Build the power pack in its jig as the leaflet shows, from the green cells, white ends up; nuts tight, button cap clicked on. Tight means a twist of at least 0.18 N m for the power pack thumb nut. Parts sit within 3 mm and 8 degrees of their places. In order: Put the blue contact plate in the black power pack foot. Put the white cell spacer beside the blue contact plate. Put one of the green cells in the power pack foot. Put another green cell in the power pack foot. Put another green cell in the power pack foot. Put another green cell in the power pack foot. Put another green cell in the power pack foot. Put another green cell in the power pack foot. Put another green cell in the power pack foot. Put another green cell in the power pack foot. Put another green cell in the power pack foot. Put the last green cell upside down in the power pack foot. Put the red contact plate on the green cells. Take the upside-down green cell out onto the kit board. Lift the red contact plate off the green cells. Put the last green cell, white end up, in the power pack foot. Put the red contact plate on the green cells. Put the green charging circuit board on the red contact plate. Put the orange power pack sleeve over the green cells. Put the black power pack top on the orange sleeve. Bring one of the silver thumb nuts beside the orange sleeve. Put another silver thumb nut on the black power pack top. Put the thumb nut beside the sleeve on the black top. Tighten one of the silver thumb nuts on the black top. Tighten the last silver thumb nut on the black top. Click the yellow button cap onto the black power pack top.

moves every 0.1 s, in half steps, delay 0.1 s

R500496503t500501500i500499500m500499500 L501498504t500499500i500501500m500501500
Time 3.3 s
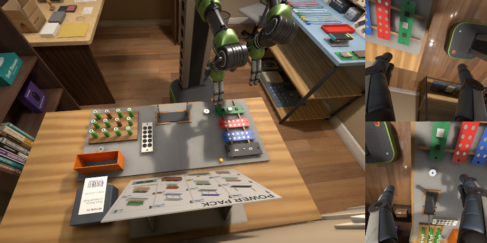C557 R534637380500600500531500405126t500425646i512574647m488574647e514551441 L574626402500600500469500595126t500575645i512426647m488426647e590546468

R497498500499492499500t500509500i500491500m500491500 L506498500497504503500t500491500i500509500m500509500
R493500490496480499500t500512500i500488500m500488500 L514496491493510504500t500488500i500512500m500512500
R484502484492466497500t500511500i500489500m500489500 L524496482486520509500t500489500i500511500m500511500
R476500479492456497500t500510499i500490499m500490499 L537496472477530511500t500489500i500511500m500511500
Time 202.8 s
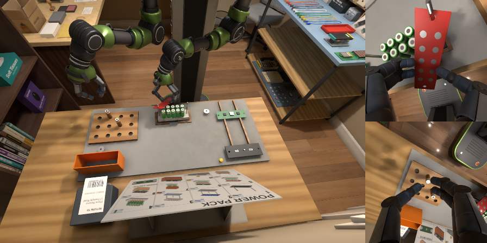C557 R411633365500600500576500565018t500482646i512517646m488517647e464608447 L484658378515584448411535530036t500526628i512473630m488473630e561606454

L500498503503500500500
L500496503507500501500
L499492504514498503500
L497488506520496506500
L497482508527494507500
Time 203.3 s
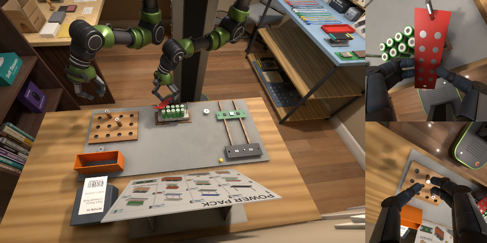C557 R411633365500600500576500565018t500482646i512517646m488517647e464608447 L484657379514586450411533531036t500526628i512473630m488474630e560606453

L497480508531494508500
L496478507535494510500
L497476506537494511500
L497478506535492513500
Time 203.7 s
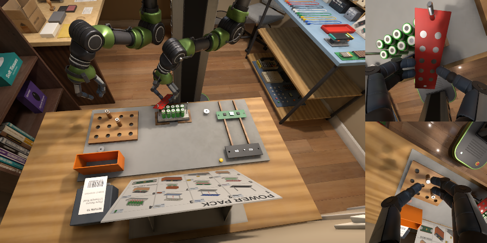C557 R411633365500600500576500565018t500482646i512517646m488517647e464608447 L483655380512593466409524533035t500527629i512474630m488474630e558605450

L497478506535492513500
L497480503531494511500
L497480503530494510500
L499484501524496510500
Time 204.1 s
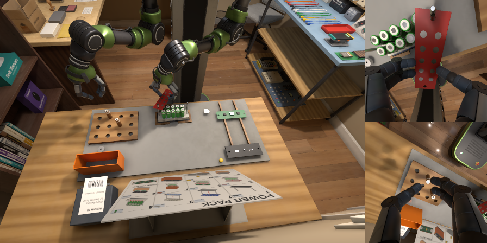C557 R411633365500600500576500565018t500482646i512517646m488517647e464608447 L482652381506599485406511532035t500527629i512474630m488474630e556604445

L500488503518496507500
L501492501513498504500t500496499
L500492503508498503500
hold
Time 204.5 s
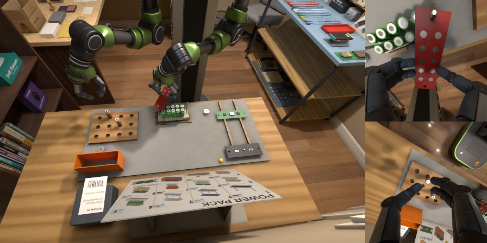C557 R411633365500600500576500565018t500482646i512517646m488517647e464608447 L482650381502600497405503531035t500527629i512474630m488474630e555603442

hold
hold
hold
L504496501500500503500
L504492501
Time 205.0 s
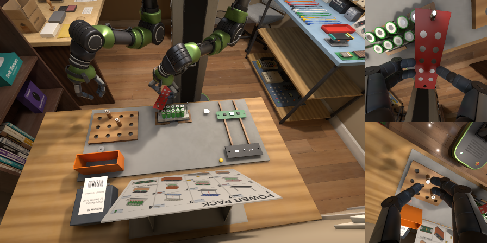C557 R411633365500600500576500565018t500482646i512517646m488517647e464608447 L482649381501600499405501531035t500526629i512474630m488474630e555603441

L504488501501500504500
L501486501
L500484503
L500484503501500501500
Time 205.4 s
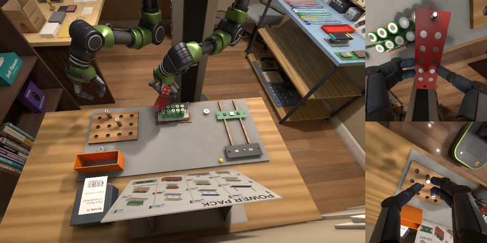C557 R411633365500600500576500565018t500482646i512517646m488517647e464608447 L482647381499600500405499531035t500526629i512474630m488474630e555603441

L501484501
L501486501
L501488501
hold
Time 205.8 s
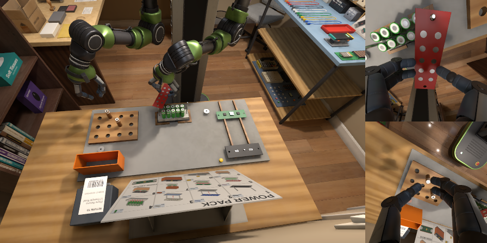C557 R411633365500600500576500565018t500482646i512517646m488517647e464608447 L482645381499600501405499531035t500526629i512474630m488474630e555603441

hold
L503496503
hold
hold
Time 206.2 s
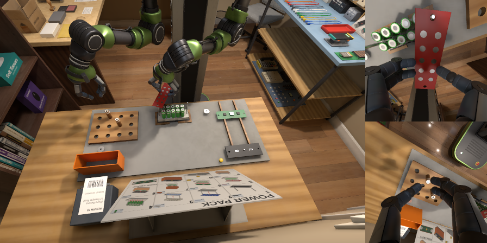C557 R411633365500600500576500565018t500482646i512517646m488517647e464608447 L482644381499600501405499531035t500526629i512474630m488474630e555602441

hold
L501494501
L501488501
L501482501
L501478501
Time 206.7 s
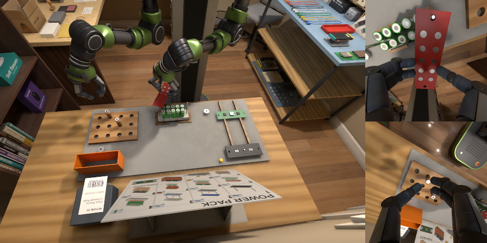C557 R411633365500600500576500565018t500482646i512517646m488517647e464608447 L482643381499600501405499531035t500526629i512474630m488474630e555602440

L501474501
L501470501
L500464503
L501460501499502499500
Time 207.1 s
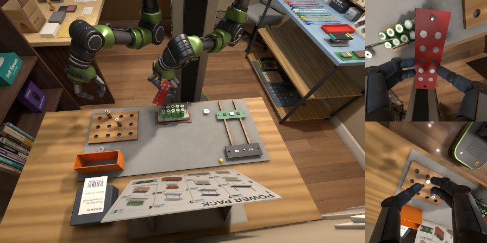C557 R411633365500600500576500565018t500482646i512517646m488517647e464608447 L482640381499600501405499531035t500526629i512474630m488474630e554602440

L503462497496508490500
L508468491491516480500
L514476480486526466500
L521482470480534458500
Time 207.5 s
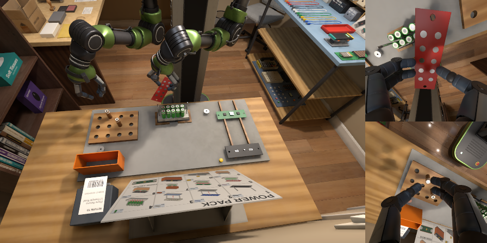C557 R411633365500600500576500565018t500482646i512517646m488517647e464608447 L482634380505600498407506536035t500526629i512474630m488474630e552601438

L528490457473542451500
L537496449469548449500
L541498442464554451500
L544498442463560455500
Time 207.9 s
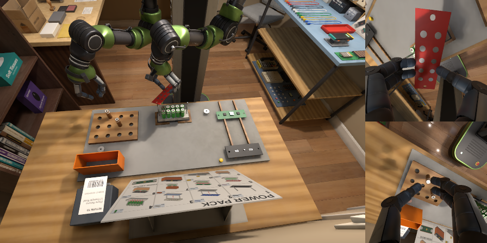C557 R411633365500600500576500565018t500482646i512517646m488517647e464608447 L488633372529593479423536553035t500526629i512474630m488474630e545597434

L544498445462568462500
L542500452465574470500
L537502460469578480500
L530500470476582487500
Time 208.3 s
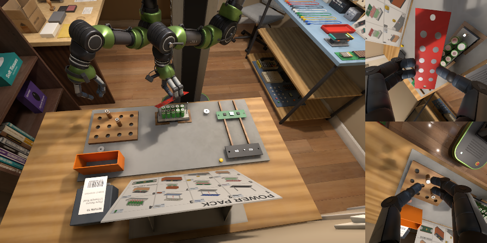C557 R411633365500600500576500565018t500482646i512517646m488517647e464608447 L494632362532579449456561566035t500526629i512474630m488474630e545598436

L523500483484588493500
L517498491492592497500
L511498497497596500500
L508498500497596500500
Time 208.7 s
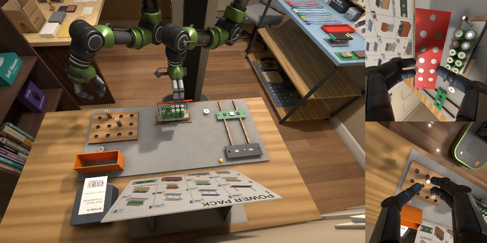C557 R411633365500600500576500565018t500482646i512517646m488517647e464608447 L497632359505573432494568573035t500526629i512474630m488474630e553602442

L507498501499600501500
L507500501499602501500
L508500500500604500500
L507498499500604500500
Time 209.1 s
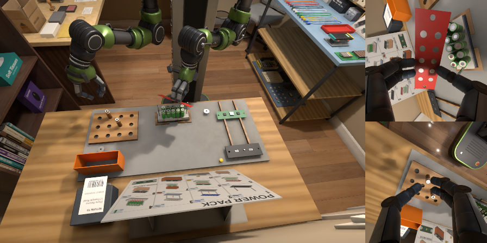C557 R411633365500600500576500565018t500482646i512517646m488517647e464608447 L498632358467573440534568565035t500526629i512474630m488474630e560605446

L507498499500604500500
L506498497499604501500
L504498496499604501500
L504500496499604501500
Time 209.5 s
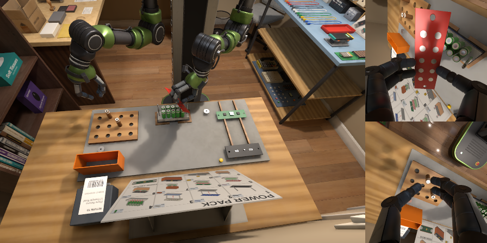C557 R411633365500600500576500565018t500482646i512517646m488517647e464608447 L498632358439573468564569535035t500526629i512474630m488474630e562604442

L504498496499602501500
L503498497500602500500t500496498i500502500m500502500
L501498496499598499500
L500498497499596496500
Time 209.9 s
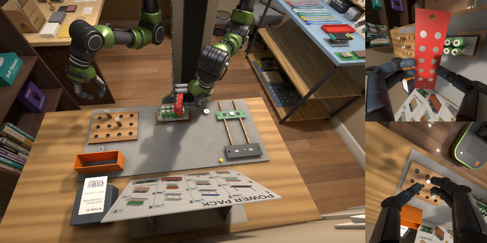C557 R411633365500600500576500565018t500482646i512517646m488517647e464608447 L498633358431572507572569494035t500526629i512474631m488474631e560601433

L497498500496592490500
L493498501491590486500
L487498507484586479500
L482498513476582473500
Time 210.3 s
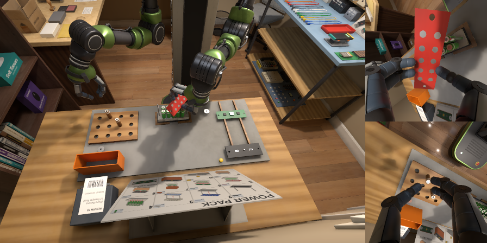C557 R411633365500600500576500565018t500482646i512517646m488517647e464608447 L497633358447576538562565456035t500526628i512473631m488473631e555595422

L476500518466576472500
L472502523457570472500
L470502524450564473500
L472502526446558475500
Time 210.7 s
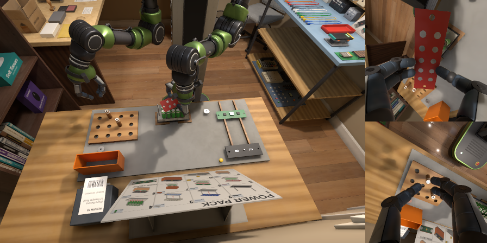C557 R411633365500600500576500565018t500482646i512517646m488517647e464608447 L494634361478589539544545422035t500526628i512473631m488473631e547592422

L475502523448550479500
L477504523449544483500
L485502518455536489500
L490504516462528493500
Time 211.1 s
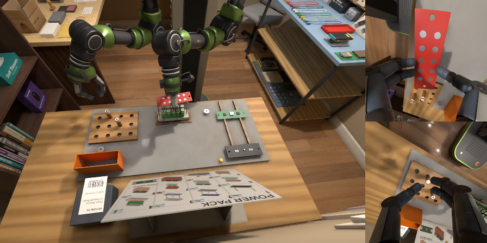C557 R411633365500600500576500565018t500482646i512517646m488517647e464608447 L490634363497599514523515404035t500526628i512473631m488473631e545597432

L496510510475518497500
L499522507
L500530503
L501532501
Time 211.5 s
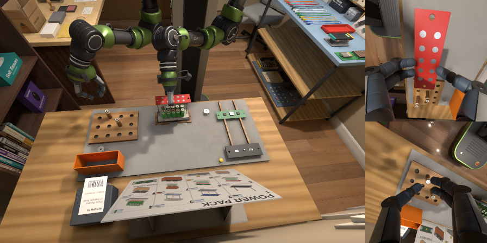C557 R411633365500600500576500565018t500482646i512517646m488517647e464608447 L489637365500600500513500401035t500526628i512473631m488473631e548600439

L501524501
hold
L503506503
hold
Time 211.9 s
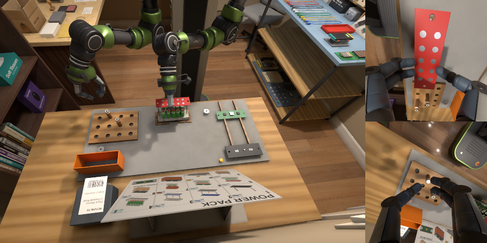C557 R411633365500600500576500565018t500482646i512517646m488517647e464608447 L489641364500600500513500401035t500526628i512473631m488473631e549600440

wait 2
L499500504
L499502504
L499504504
L500506503
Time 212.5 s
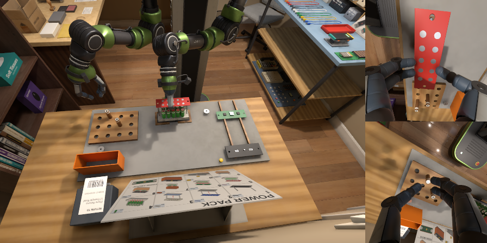C557 R411633365500600500576500565018t500482646i512517646m488517647e464608447 L488641365500600500513500401035t500526628i512473631m488473631e549601440

hold
L500504503
hold
hold
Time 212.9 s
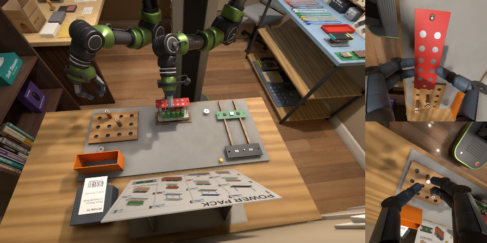C557 R411633365500600500576500565018t500482646i512517646m488517647e464608447 L488642365500600500513500401035t500526628i512473631m488473631e549601440

hold
L503498503500502500500
hold
L503500503
L501504501
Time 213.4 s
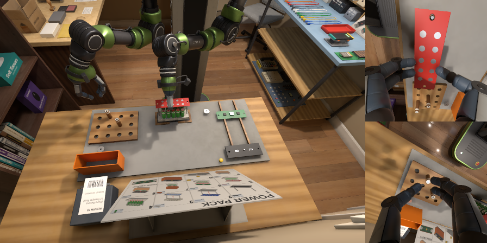C557 R411633365500600500576500565018t500482646i512517646m488517647e464608447 L488642365500600500512500401035t500526628i512473631m488473631e549601440

L501506501
L501506501
L501508501
L501512501
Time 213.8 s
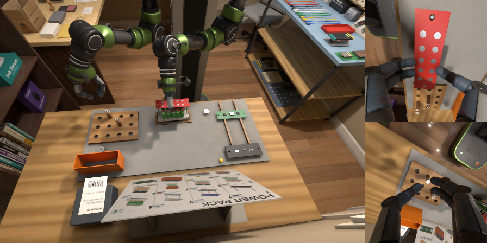C557 R411633365500600500576500565018t500482646i512517646m488517647e464608447 L488643365500600500512500401035t500526628i512473631m488473631e549601440

L501514501
L503514503
L503510503
L503508503
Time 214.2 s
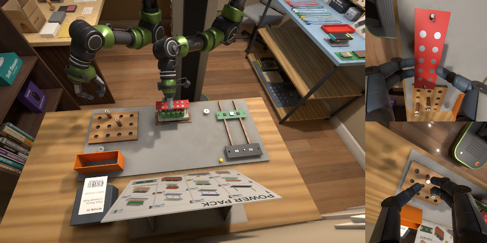C557 R411633365500600500576500565018t500482646i512517646m488517647e464608447 L488645365500600500512500401035t500526628i512473631m488473631e549601440

hold
hold
hold
L501496501i500504499m500503499
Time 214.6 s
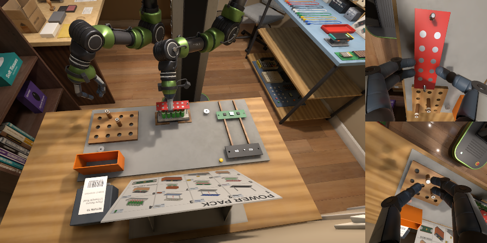C557 R411633365500600500576500565018t500482646i512517646m488517647e464608447 L488647365500600500512500401035t500526628i512473631m488473631e549601441

L501494501
L501492501
L501494501501498499500
hold
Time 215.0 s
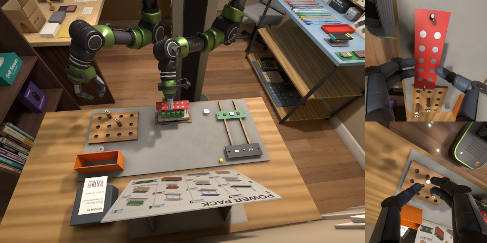C557 R411633365500600500576500565018t500482646i512517646m488517647e464608447 L488646365500600500512500401035t500526628i512473631m488473631e549601441

hold
L501500501
L501502501
L501504501
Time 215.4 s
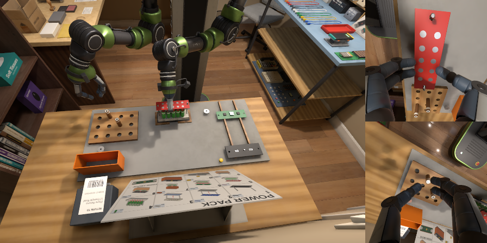C557 R411633365500600500576500565018t500482646i512517646m488517647e464608447 L488646365501600501513501401035t500526628i512473631m488473631e549601440

hold
L501502504
Lt500497500
hold
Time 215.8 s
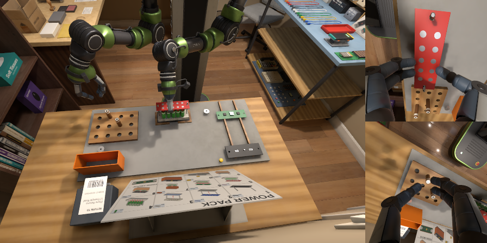C557 R411633365500600500576500565018t500482646i512517646m488517647e464608447 L488647365501600501513501401035t500526628i512473631m488473631e549601440

L501500501
hold
hold
hold
L501504501499500499500
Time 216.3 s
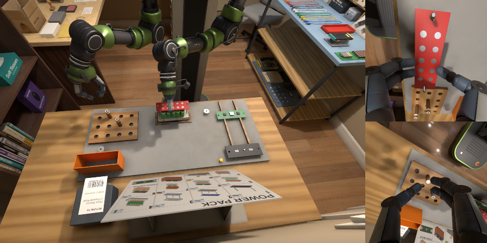C557 R411633365500600500576500565018t500482646i512517646m488517647e464608447 L488647365501600501513501401035t500526629i512474631m488474631e549601440

L501512501497500497500
L503518503
L503520503497500497500
L503514503
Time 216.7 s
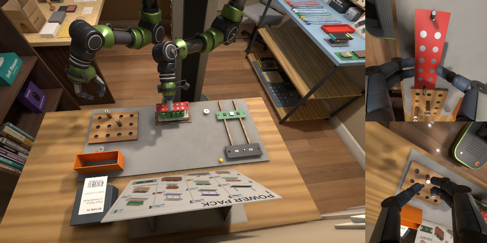C557 R411633365500600500576500565018t500482646i512517646m488517647e464608447 L488649365502600500513500401035t500526629i512474631m488474631e548601440

hold
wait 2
Lt500497499i500502499
Lt500499500i500501500m500501500
Lt500501500i500499500m500499500
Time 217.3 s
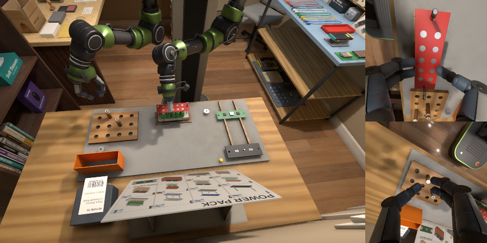C557 R411633365500600500576500565018t500482646i512517646m488517647e464608447 L488651365503600500513499401035t500526629i512474631m488474631e549601441

Lt500502500i500497500m500497500
Lt500504500i500496500m500496500
Lt500509504i500491504m500492504
hold
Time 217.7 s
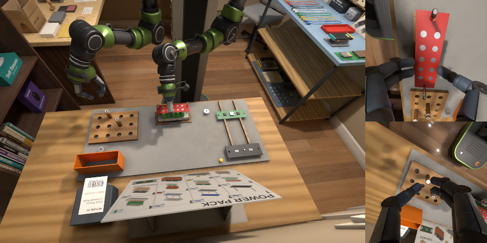C557 R411633365500600500576500565018t500482646i512517646m488517647e464608447 L488651365503600500513499401041t500529630i512471632m488471631e549601441

Li500495502
L501496501i500499500
L501484501m500499500
L501466501
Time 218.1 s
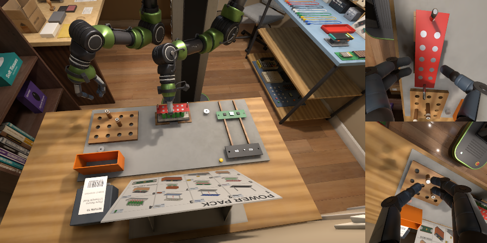C557 R411633365500600500576500565018t500482646i512517646m488517647e464608447 L488650365503600500513499401053t500536633i512465635m488465635e549601441

L501438504
L501416504
L501416504
L503432503
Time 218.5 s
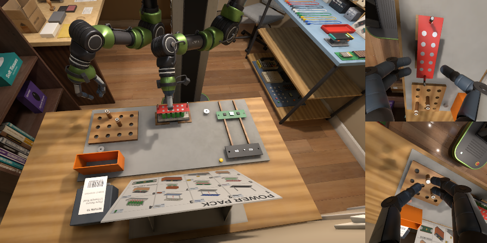C557 R411633365500600500576500565018t500482646i512517646m488517647e464608447 L488641365503600499513499401054t500536634i512465635m488465635e548600440

L503458503
hold
hold
hold
